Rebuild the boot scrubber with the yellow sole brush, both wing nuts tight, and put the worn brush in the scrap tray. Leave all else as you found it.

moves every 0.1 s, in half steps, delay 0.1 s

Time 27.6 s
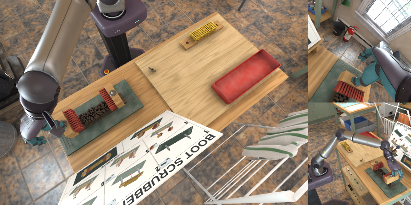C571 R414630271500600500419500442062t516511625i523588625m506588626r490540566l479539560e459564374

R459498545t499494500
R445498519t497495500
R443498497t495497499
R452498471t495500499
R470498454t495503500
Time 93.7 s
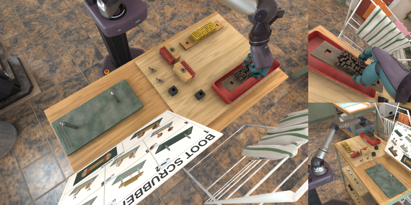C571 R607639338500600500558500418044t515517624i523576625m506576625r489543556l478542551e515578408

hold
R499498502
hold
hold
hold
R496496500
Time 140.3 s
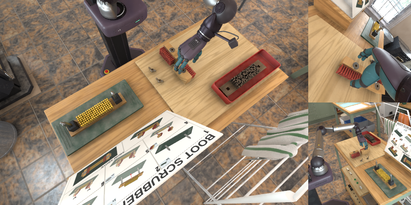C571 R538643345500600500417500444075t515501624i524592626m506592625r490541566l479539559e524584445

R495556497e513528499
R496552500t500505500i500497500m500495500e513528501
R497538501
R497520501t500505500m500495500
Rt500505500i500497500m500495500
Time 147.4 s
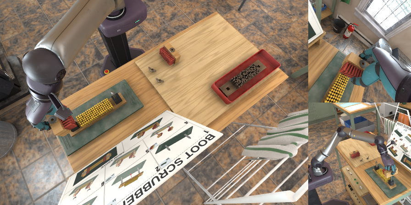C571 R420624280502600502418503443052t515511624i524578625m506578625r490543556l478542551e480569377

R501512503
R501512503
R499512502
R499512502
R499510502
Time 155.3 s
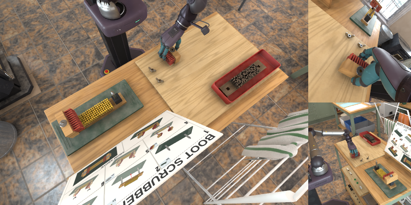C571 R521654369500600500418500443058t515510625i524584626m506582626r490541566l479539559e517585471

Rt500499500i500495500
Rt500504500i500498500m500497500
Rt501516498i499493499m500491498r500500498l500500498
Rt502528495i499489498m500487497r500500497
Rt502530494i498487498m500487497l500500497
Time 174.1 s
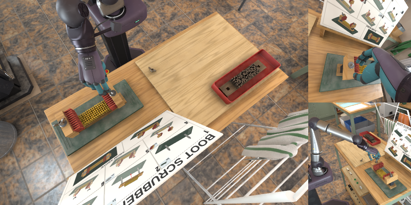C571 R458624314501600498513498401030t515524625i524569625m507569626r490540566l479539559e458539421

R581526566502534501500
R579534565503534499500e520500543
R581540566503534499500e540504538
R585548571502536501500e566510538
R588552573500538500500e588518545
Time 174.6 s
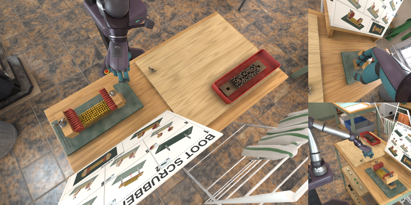C571 R476631329500600499487499401030t515524625i524569625m507569626r490540566l479539559e461538433

R589554576500538500500e606530549
R587556575500538500500e611540552
R582554572502536501500e603544550
R572552563503532499500e589544543
R550548544503522499500e568538524
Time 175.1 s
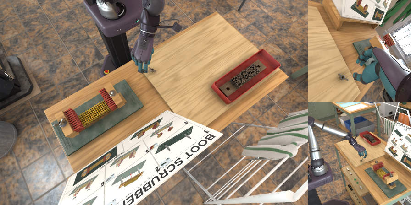C571 R495643345499600499460499408030t515524625i524569625m507569626r490540566l479540559e482544444

R529544526501512498500
R510530511
hold
hold
hold
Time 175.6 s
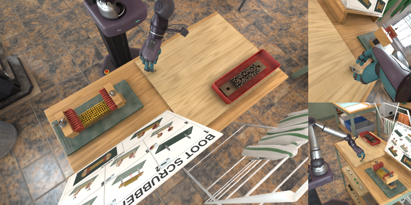C571 R500650350500600500453500412030t515524625i524569625m507569626r490540566l479540559e492550448

hold
hold
R497500498
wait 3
R496514500
R494530498
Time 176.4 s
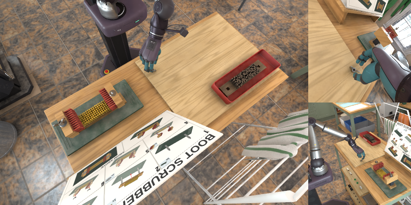C571 R500650350500600500453500412030t515524625i524569625m507569626r490540566l479540559e492550447

R494542498
R496538500t500506500i500495500m500494500
R496526500
R494514501t500506500i500494500m500494500
R497506501t500505500i500494500m500494500
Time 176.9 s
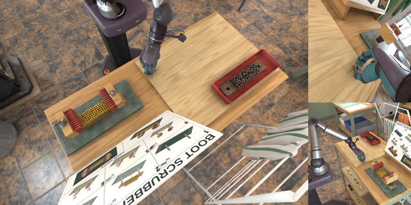C571 R499657349500600500453500412022t515528625i524565626m507565626r490540566l479540559e497553445

Rt500505500i500494500m500494500
Rt500505500i500494500m500494500
Rt500501500i500494500m500499500
Rt500504498i500498499m500497498
Rt501510497i499497498m499495497r500500499l500500499
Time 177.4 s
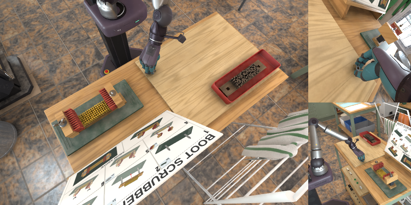C571 R499658349500600500453500412011t515532625i524558626m507559626r490540566l479540559e497553445

Rt501513496i499496498m499494497r500500497l500500497
hold
Rr500500497
Ri499494498r500500497l501501498
Ri498494498l501501498
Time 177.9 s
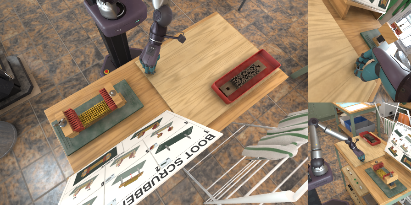C571 R499658349500600500453500412009t515535624i524558626m506558625r490540563l479540556e497553445

R497496501m500494498r500500497l500501498
R496478500t500511497l500500498
R492458497500498500500r500501497l500500498
R485446490500490500500l500501498
R474446478500482500500t500512496i499493497l500501498
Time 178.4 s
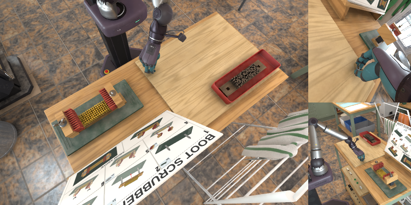C571 R499655349500600500454500411009t515535624i523558626m506558626r490540559l479541553e495552445

R462450463500472500500m500494497r499501498
R451454454498464499500
R445454448498458499500t500513496r500501499
R444456447498456499500
R444454447498456499500t500514495m500493497r500502499
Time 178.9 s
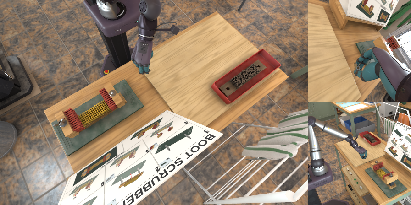C571 R492645341500600500473500404008t515534624i524558625m506557625r490542556l478542551e479543440

R444454447497456498500i498493498
R444454447496456500500
R444456447496458500500
R445454448497458501500
R444454447497458501500
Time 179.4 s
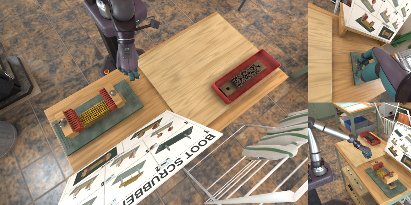C571 R480635330501600499506498400008t516535624i523558625m507557625r490543556l478542551e459538431

R442454446497456501500
R440458445498454499500
R442464446497454498500
R442468446497454498500
R448478452496458500500
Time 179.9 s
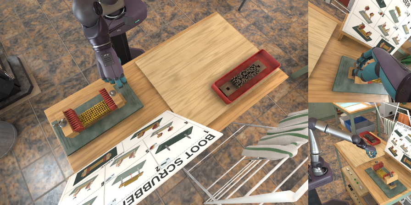C571 R468626318501600498538498407008t516535624i523558625m507557625r490543556l478542551e455538423

R455486459497464501500
R470500473498476499500
R480514483498486499500
R490516494
hold
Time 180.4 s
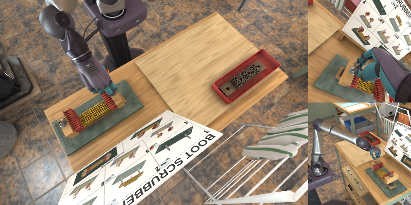C571 R460624309502600497559496419008t516535624i523558625m507557625r490543556l478542551e455541411

hold
R499500502500500500500t499513496i499492497
hold
hold
R501500503500496500500
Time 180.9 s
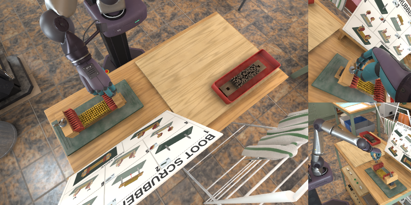C571 R459626308502600496560496420008t515534624i524558625m507557625r490543556l478542551e455541410

R501504503502492501500
R501508503502490501500
R501510503502490501500
R501510503
R500510504500496500500
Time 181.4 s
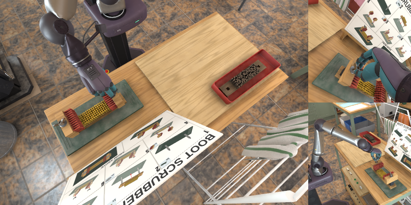C571 R460627309502600497563497423008t515534624i524557625m507557625r490543556l478542551e455542408

R500508504e508502495
hold
hold
hold
hold
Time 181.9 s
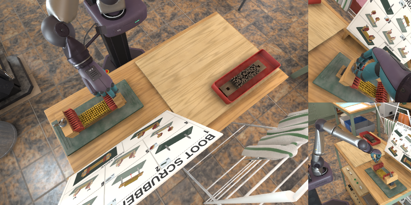C571 R460629309502600498565497424008t515534624i524557625m507557625r490543556l478542551e456542407

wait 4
R501504503
R501508503
R501510503
hold
hold
hold
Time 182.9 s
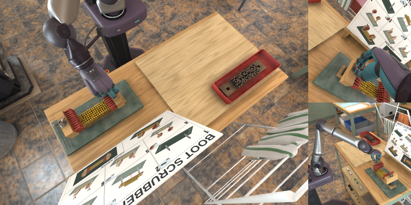C571 R460630309502600497565497424008t515534624i524557625m507557625r490543556l478542551e456542407

Rt500513496i499496499m499494497
Rt500501500i500508502m500502500r500497503
Rt500484503i500528504m500516503r500494525l502494511
R499500502t499467502i499536502m500538502r498517557l502498537
Rt501459499i499537497m498541500r494557561l497527555
Ri497522495m497528498r498568537l489564540
Rt501483496i498512496m498513497l492564512
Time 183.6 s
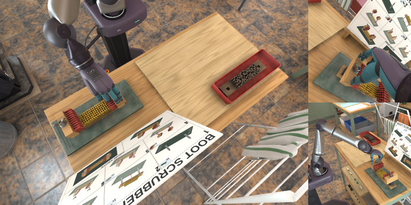C571 R460630309502600498565497424084t515499626i523598627m505597628r487574621l477550602e456542407

Rm499506498l497537494
Rr500506499l501510495
Rl500504497
Rm500501500
R500498500500504500500t500516501i500492500m500489500r500489500l500494503
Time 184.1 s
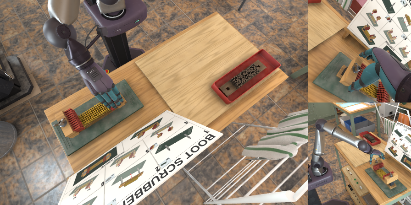C571 R460630309502600498565497424096t515488623i521602625m504606625r487607622l472603603e456542407

R506498494502510501500t500517501i500491500m500487500r500488500l501487506
R515496488502520501500i500490500m500488500r500489500
R522494481503530502500t500505500i500498499
R523494479503532502500i500497499m500495500r500496500
R519494481502528501500i500497500r500495500l500498501
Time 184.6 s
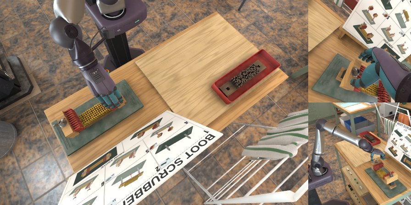C571 R463630307501600499554499416072t515505624i521592625m504592625r487593622l473591608e458542407

R513496487502520501500
R506496494500512500500r500498500
hold
hold
hold
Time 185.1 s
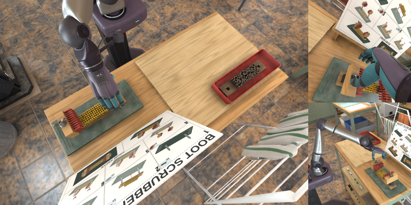C571 R465629304500600500544500410069t515505624i521589626m504589625r487589622l473589609e461543408

hold
R515500495
R531500489
R534500472
R524500459
R499500450
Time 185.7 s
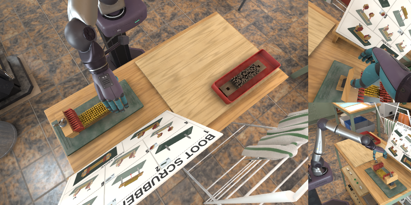C571 R470629300500600500544500410072t515502624i521589626m504589625r487589622l473589609e464544405

R476500452t500504500
R454498468t499505500
R444498488
R444498514t497503500
R453500536
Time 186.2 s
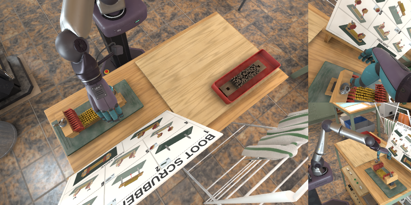C571 R464629294500600500544500410066t518507624i521589626m504589625r487589622l473589609e463547398

R473500554t496499500
R495500559t497497500
R521500552t498496500
R542500539t500495500
R555500514t502496500
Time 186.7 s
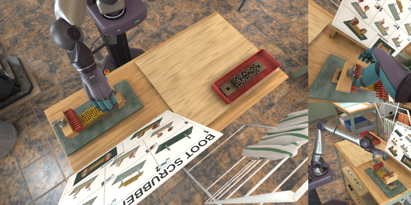C571 R461630304500600500544499410066t511508624i521589626m504589625r487589622l473589609e459543406

R556500493t503496500
R544500469t505498501
R528498453e528520461
R501498446t505503501
R480498449t503506500
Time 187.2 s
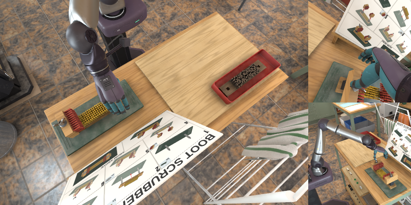C571 R470630299500600500544500410075t515499624i521589626m504589625r487589622l473589609e463544405

R456498465t501507500
R443498485t499507500
R441500510t497505500
R449500531t496503500
R468500550t495500500
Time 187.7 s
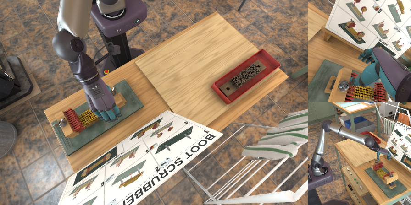C571 R462630295500600500544500410065t519509625i521589626m504589625r487589622l473589609e462547399

R491500558t495498500
R519500555t497496500
R540500542t499495500
R554500520t501494499
R555500495t502495499
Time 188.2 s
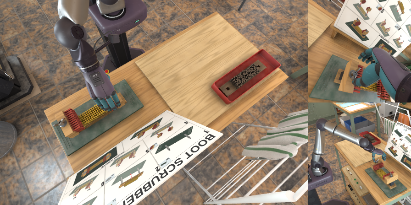C571 R463630305500600500544499410066t511508624i521589626m504589625r487589622l473589609e460543407

R547500471t504497500
R532498454t505500500
R506498447t505501501
R481498448t503504501
R457500463
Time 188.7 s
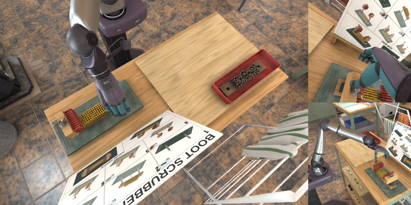C571 R470630297500600500544500410074t517500624i521589626m504589625r487589622l473589609e463545403

R445500482t499506500
R442500508t497505500
R447500530t496504500e486490515
R464500548t495501500
R487500558t495498500
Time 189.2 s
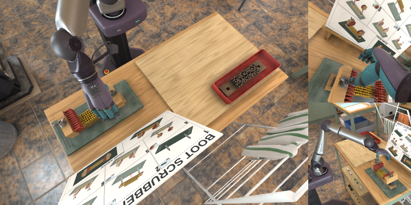C571 R460630296500600500544500410064t517510625i521589626m504589625r487589622l473589609e461546399

R515500555t497496500
R536498544t499495500
R551498524t501495499
R557500501t503495499
R548500474t504497500
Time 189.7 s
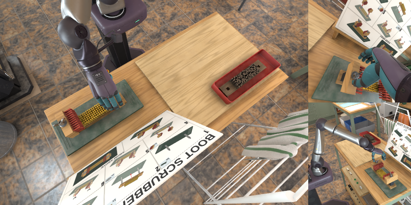C571 R465630305500600500544500410069t511505624i521589626m504589625r487589622l473589609e460542408

R533500457t505499500
R509500446t505502501
R486498448
R461498461t501505501
R447498478t499506500
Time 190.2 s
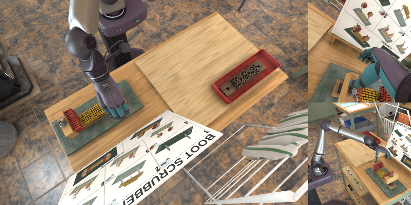C571 R469630295500600500544500410073t518501624i521589626m504589625r487589622l473589609e464546401

R443500504t497506500
R446500525t496504500
R461500546t495501500
R482500557t495498500
R511500557t496496500
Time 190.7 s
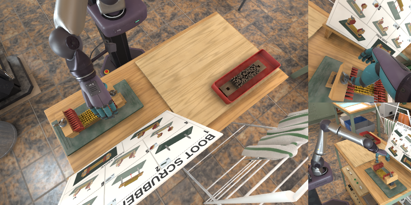C571 R459630298501600500544500410063t516511625i521589626m504589625r487589622l473589609e460545400

R534500548t498495500
R545500522t500495500
R548500500t502495500
R535498489t504496500
Rt506499500
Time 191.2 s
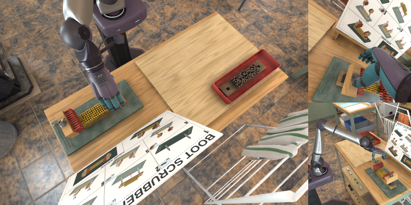C571 R466631304500600500544500410071t510503624i521589626m504589625r487589622l473589609e460542407

Rt507502500
Rt508505501
Rt508506501
Rt508507501
R501498503500496500500t508508501
